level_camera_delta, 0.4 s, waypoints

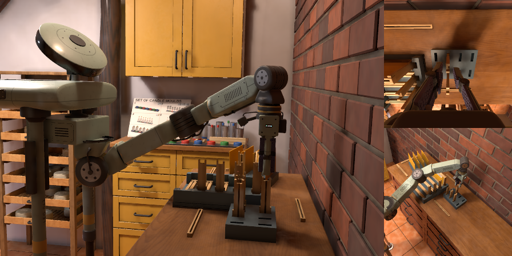R 211 240 1097, -1 100 1, -18 0 -98, 24. Base. Camera 411, 0 12 99, 100 -2 0

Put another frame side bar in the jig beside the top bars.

R501588500499500500500 B500500500
